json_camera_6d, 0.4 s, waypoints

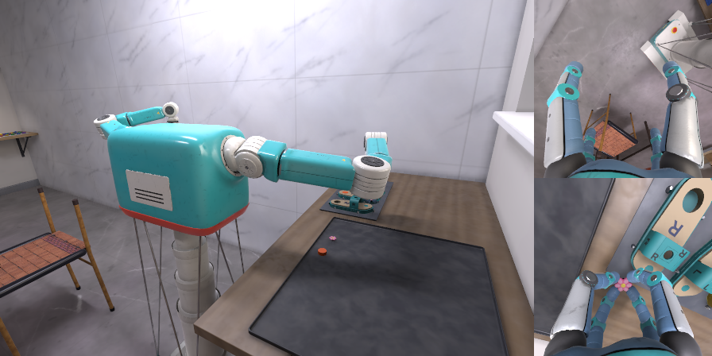R 386 76 1037, 5 94 32, 73 -25 63, 18, tips 0 -16 122, 16 0 123, 0 16 123, -16 0 123. L -450 -125 1401, 5 94 33, 87 13 -48, 126, tips 0 73 123, 73 0 123, 0 -73 123, -73 0 123. Base. Camera 509, -5 -94 -33
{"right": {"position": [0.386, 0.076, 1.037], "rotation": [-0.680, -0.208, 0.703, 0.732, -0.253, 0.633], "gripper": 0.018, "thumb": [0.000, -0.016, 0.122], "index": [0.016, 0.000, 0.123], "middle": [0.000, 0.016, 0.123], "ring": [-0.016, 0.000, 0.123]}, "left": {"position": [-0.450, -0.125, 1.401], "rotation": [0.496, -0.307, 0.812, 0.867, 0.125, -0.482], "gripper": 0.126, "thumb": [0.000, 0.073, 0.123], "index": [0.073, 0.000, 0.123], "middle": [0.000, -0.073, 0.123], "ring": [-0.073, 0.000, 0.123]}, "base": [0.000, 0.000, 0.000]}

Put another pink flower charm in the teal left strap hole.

{"right": {"position": [0.404, 0.038, 1.146], "rotation": [-0.682, -0.209, 0.701, 0.730, -0.259, 0.632], "gripper": 0.004, "thumb": [0.000, -0.012, 0.120], "index": [0.011, -0.002, 0.120], "middle": [0.000, 0.010, 0.120], "ring": [-0.010, -0.002, 0.120]}, "left": {"position": [-0.450, -0.125, 1.401], "rotation": [0.496, -0.306, 0.812, 0.867, 0.125, -0.482], "gripper": 0.126, "thumb": [0.000, 0.073, 0.123], "index": [0.073, 0.000, 0.123], "middle": [0.000, -0.073, 0.123], "ring": [-0.073, 0.000, 0.123]}, "base": [0.000, 0.000, 0.000]}
